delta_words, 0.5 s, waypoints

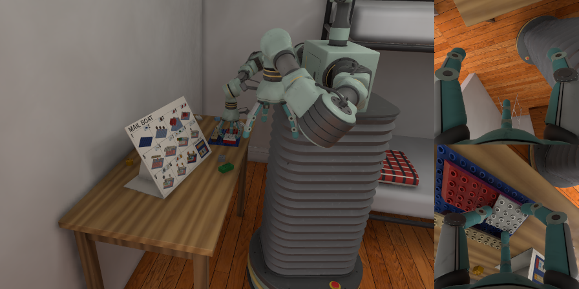R 81 669 1466, 1 100 4, -17 4 -98, 60, tips 0 -37 146, 35 16 146, -34 16 146. L 161 371 861, 0 100 0, -2 0 100, 142, tips 0 82 147, 71 -41 147, -71 -41 147. Base. Camera 714, 1 44 90, 100 -2 0

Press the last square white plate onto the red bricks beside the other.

R right 1 up 6 tipleft 1 open 19t500491501i506508501m493508501 L right 0 tipaway 0 B500500500
